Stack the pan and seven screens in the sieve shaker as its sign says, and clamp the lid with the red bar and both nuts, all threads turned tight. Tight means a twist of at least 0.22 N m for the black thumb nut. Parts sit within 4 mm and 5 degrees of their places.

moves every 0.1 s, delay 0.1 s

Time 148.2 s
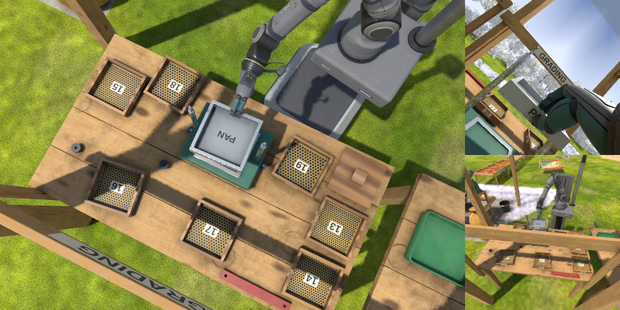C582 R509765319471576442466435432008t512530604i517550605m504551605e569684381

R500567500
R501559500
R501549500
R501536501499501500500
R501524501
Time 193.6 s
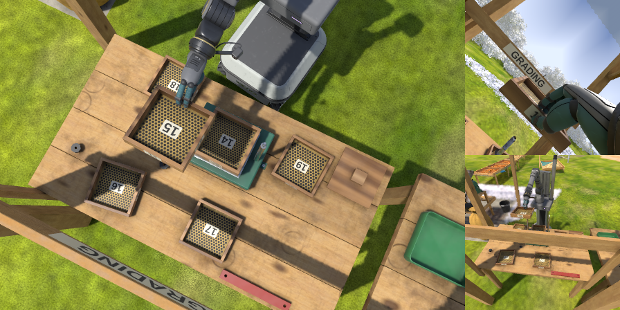C582 R480718313471576442466435432007t514531604i519550605m504551604e538677425

R558496500499499501500
R558500512t502513496m499495498
R553509519
R546520520
R535533517
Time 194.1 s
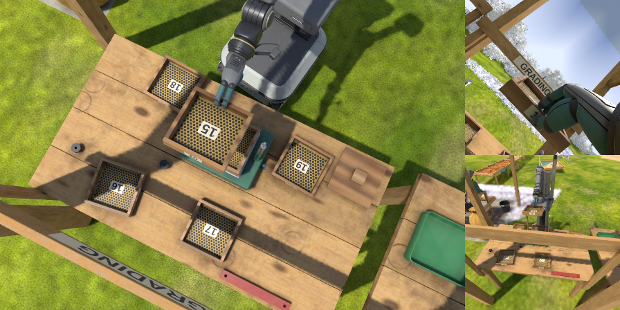C582 R501719315470575441467434432007t514530604i519550605m503551605e548674429

R525545512
R515555508
R507564504
R502569502
R500571501
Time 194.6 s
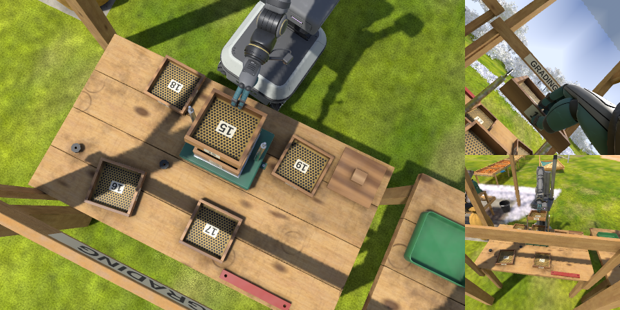C582 R510739319470576442467435432007t514530604i519550605m503551605e550674428

R500568500
R500564501
R500556501t501513496m501495498
R500547501
R500535501
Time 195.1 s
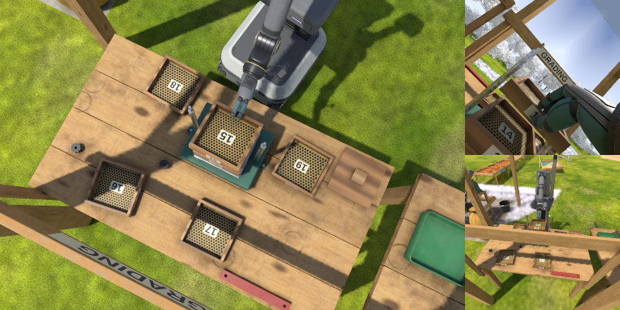C582 R510766319470576442467435432008t514530604i519550606m503551605e547683410

R499523501
R499513501
hold
hold
hold
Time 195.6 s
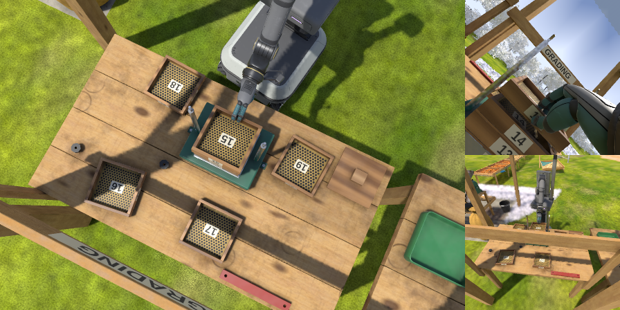C582 R510774319470576442467435432008t514530605i519550605m504551605e546689403

hold
R499502500
R498506500500501501500
R499508502
R501507505501501500500
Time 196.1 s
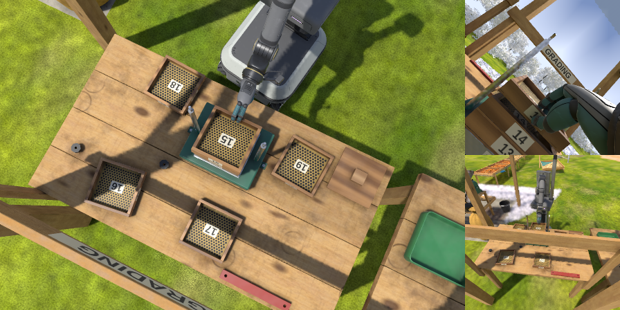C582 R510775319470576442467435432008t514530605i519550605m504551605e546689402

R502504506503501499500
R502501506507500497500
R500499502512500494500
R499499499515500492500t500513495
R498498497
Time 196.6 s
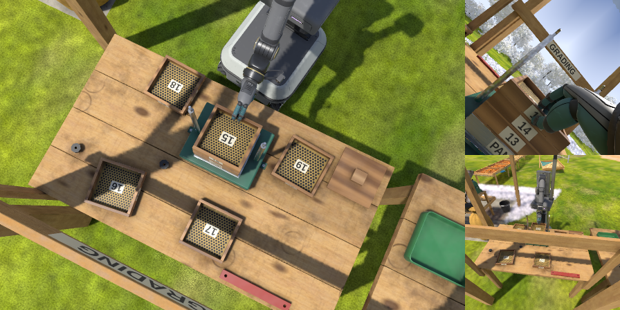C582 R510777321474584452463445425007t514530604i519550606m504551605e546687405

R498499497t500510497i499492497m500496498
Rt500503499i499497499m500499499
Rt500499500i500501500m500501500
Rt501499500i500502500m500501500
Rt501498500i500502500m500502500
Rt500498500i500502500m500503500
Rt500494500i500505500m500506500
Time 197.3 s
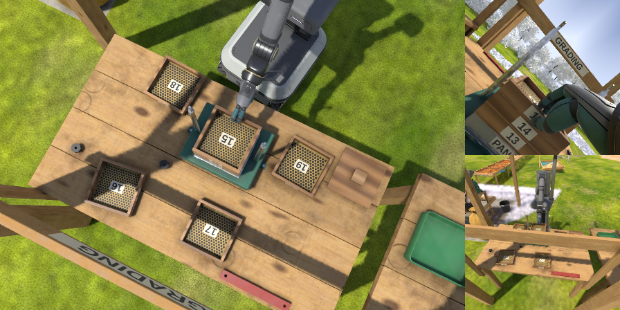C582 R510777320476587456461450423012t514528605i518552606m503553605e546686405

Rt499493500i500504500m500504500
Rt499495500m500501500
Rt499498500
Ri499500500m500499500
hold
hold
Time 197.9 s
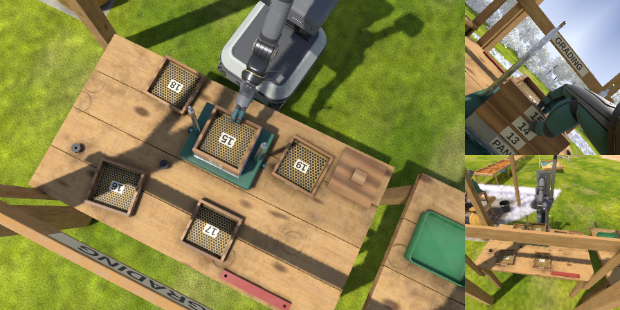C582 R510777320476586456462450423022t513522605i518557606m503556605e546687405

R499497500t500498500i500503500m500503500
R498493501
R494487504
R488483508500499500500i500501500
R479479515
R469478520500498500500i500499500
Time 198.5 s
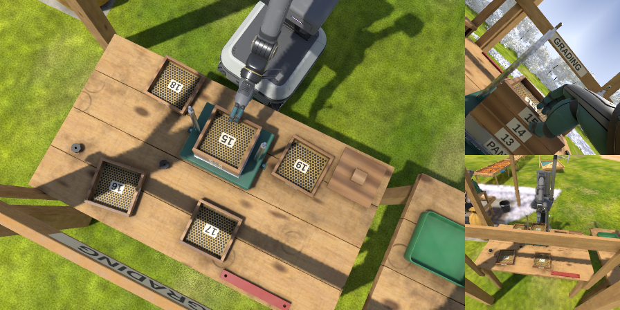C582 R509774321476586456462450422027t512520605i518559606m503559605e546685408

R458483525500498500500
R449490526500497500500
R443500523500497499500
R440509517500497499500
R438519511500497499500
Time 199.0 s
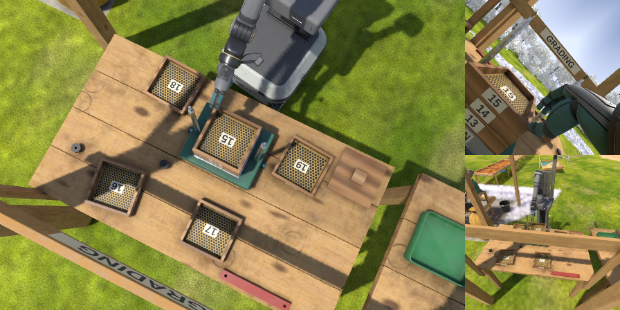C582 R490768331478586455465450421026t512520605i518558606m503559605e535682415

R437526507500496500500e461528484
R437531504500496500500
R438534503500496500500
R439535502500497500500
R440536502500497500500
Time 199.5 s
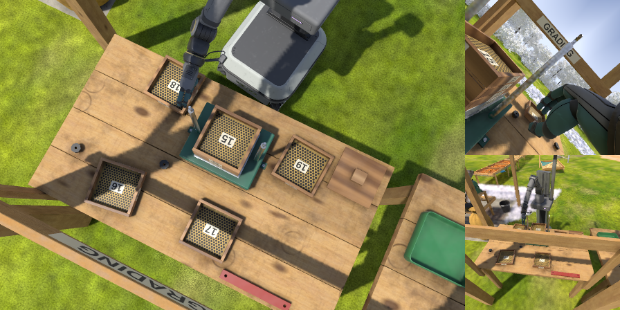C582 R464780333481587454468450419026t512520605i518558606m503559605e519696409

R441537502500497500500
R443538502500497500500
R448535501500497500500
R455531501
R465523500499498500500
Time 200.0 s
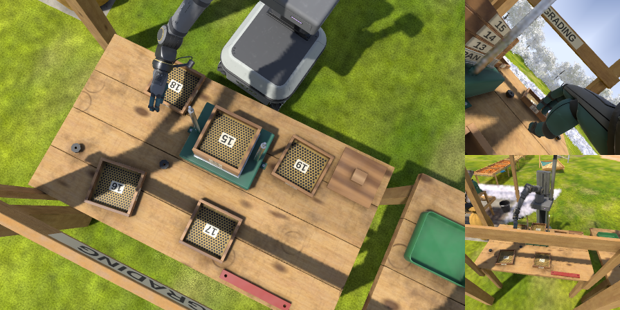C582 R441795334484587453472451418026t512520605i518558606m503559605e504718408

R476516500
R486508500
hold
hold
hold
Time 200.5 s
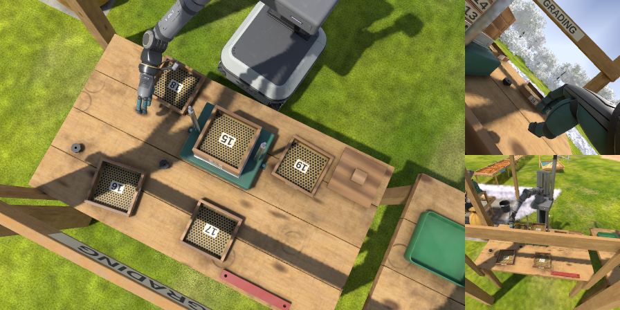C582 R433800334484587452473450418026t512520605i518558606m503559605e501726408

hold
B503501500
B513503500
B528506500
B542509500
B552511501
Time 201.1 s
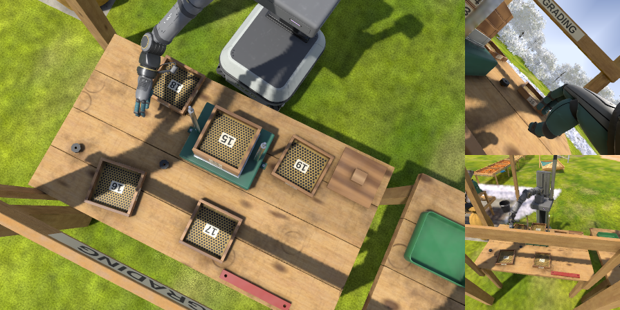C582 R431799330484586452473449418026t512520605i518558606m503559605e499727403

B558513501
B561513501
B559513500
B554512500
B545510500
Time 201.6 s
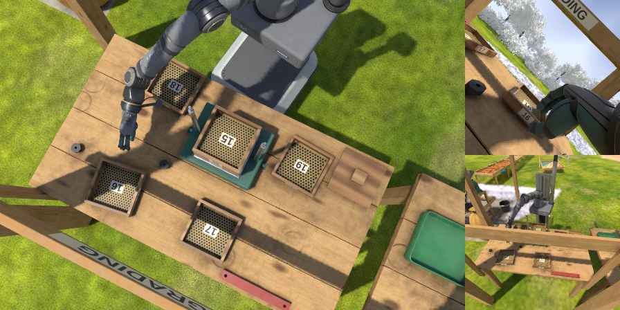C582 R418800298484587452473450418026t512520605i518558606m503559605e485727370

B533507500
B518504500
hold
hold
hold
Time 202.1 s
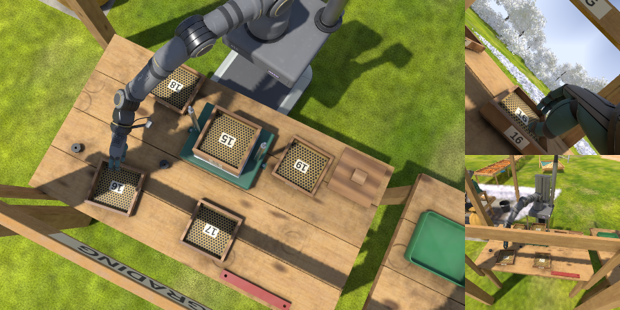C582 R414800287484587452473450418026t512520605i518558606m503559605e481726361

hold
hold
hold
R499504500
R499510499
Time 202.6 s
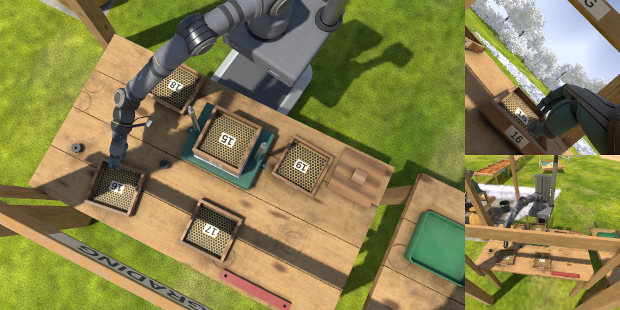C582 R414800287484586452473450418026t512520605i518558606m503559605e481727362

R498518499
R498524499
R498527500
R499526500t500503500i500496500m500497500
R499521500t500505500i500494500m500495500
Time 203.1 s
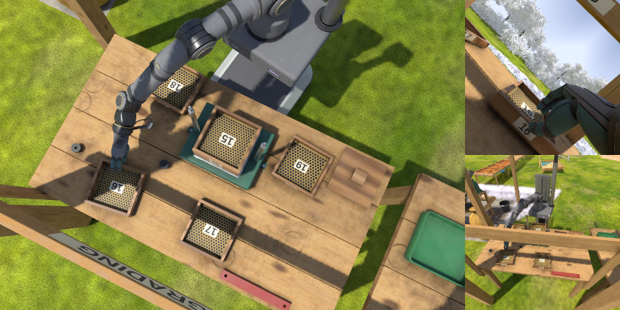C582 R413808287484587452473450418026t512520605i518558606m503559605e480736362

R500515500t500505500i500494500
R500509500t500505500i500494500m500495500
Rt500505500i500494500m500495500
Rt500505500i500493500m500495500
Rt500505500i500499499m500495500
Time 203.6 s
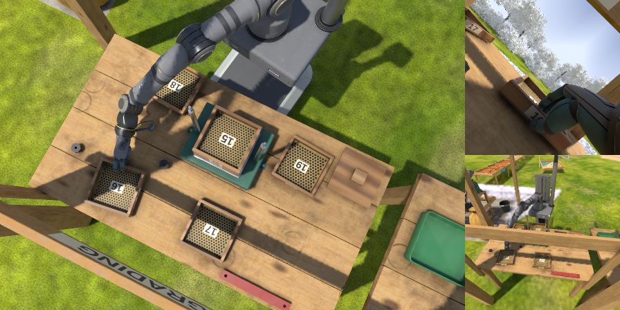C582 R413813287484586452473450418013t513526605i518551606m503553605e480740362

Rt500500499m500495500
Rt500504498i500494498m500499499
Rt501509497i499489497m500498498
Rt501515495i499487496m500497497
Rt502517495i499487496m500496498
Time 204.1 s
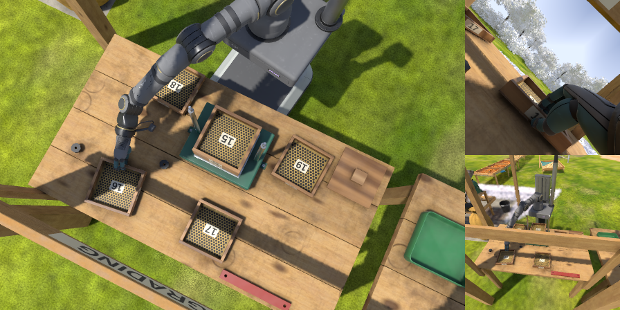C582 R413813287484586452473450418009t513527604i518549606m503550605e480740362

hold
R500497500
R500494500499500500500t502515495
R500487501498500501500
R500477502495500501500
R501466506493500502500
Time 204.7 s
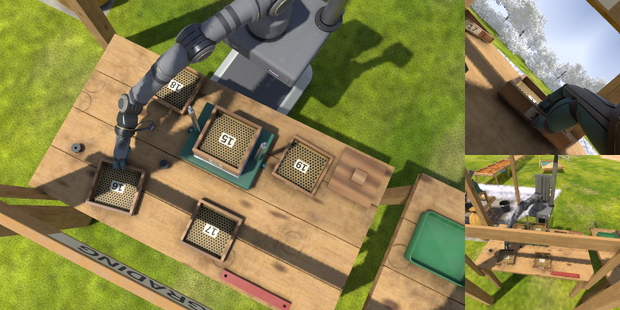C582 R413812287484586452473450418008t512529604i518548606m503550605e480738362

R501456512492501502500
R502448520492501503500
R503442527492501503500
R504440534493501502500
R505439539494502502500
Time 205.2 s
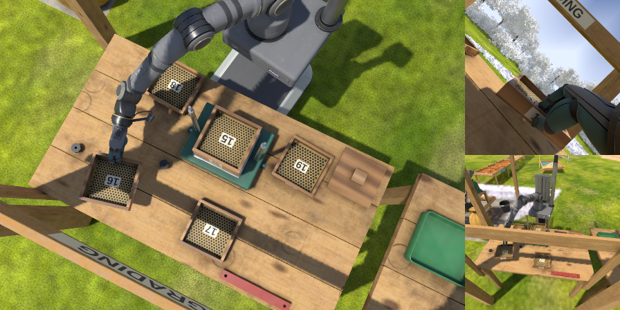C582 R414792293480580444474440424008t511529604i518548606m503550605e481717367

R505439544496502501500
R505440545497502501500
R505440546497502500500
R505440546497502500500t504516494m501494497
R504440546
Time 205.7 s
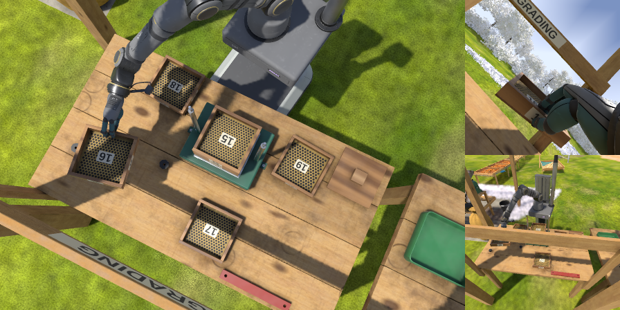C582 R416768310477577440473436428008t511529604i518547606m503550605e488696377

R505440546498502501500
R504440546498502501500
R505440545498502501500
R504441545498502500500
R504442543498502500500t505516495
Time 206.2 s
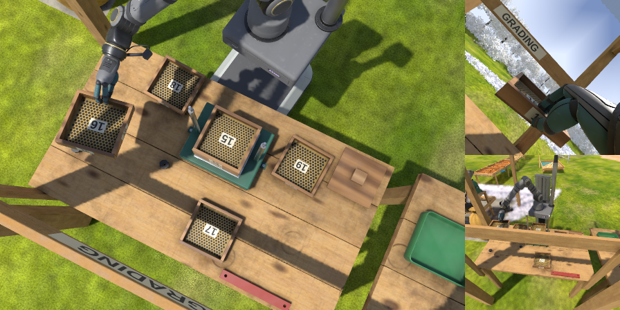C582 R418744329474575439471434431008t511528604i518547606m504550605e500682387

R503447540
R503454535499501500500
R502464528
R502473520500501500500
R501483512
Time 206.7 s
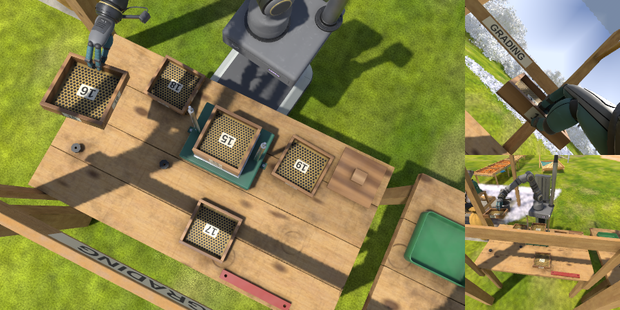C582 R419726343473574439470433432008t513528605i518547606m504549605e508677393

R500490506
hold
hold
hold
hold
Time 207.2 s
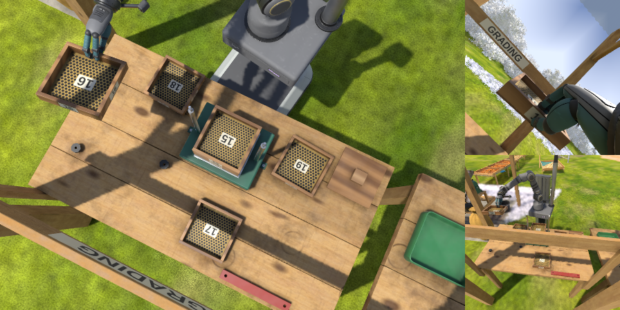C582 R419721346473575439470434432008t513528605i518547606m504549605e510676394

B499502500
R500500500499500500500 B497509500
B494519500
R503499499499500501500 B491529500
R503498498 B488539501
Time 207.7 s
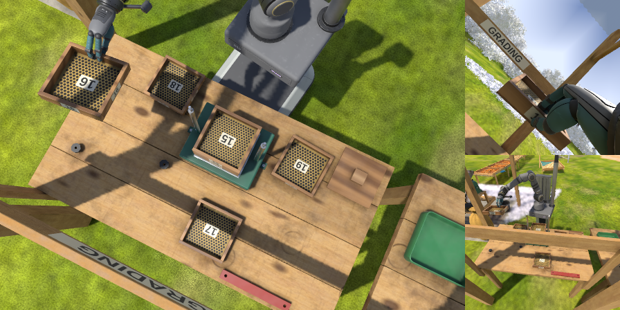C582 R422722345473575439469433432008t513528605i518547606m504549605e514676393

B485547501
B483554501
B481559500
B480564500
B479566501
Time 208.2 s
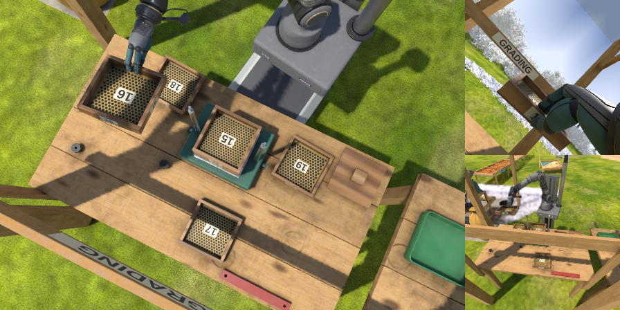C582 R448722336473574439470433432008t513528605i518547606m504549605e539676385

B479567501
B479566501
B480565500
B481561501
B482555501
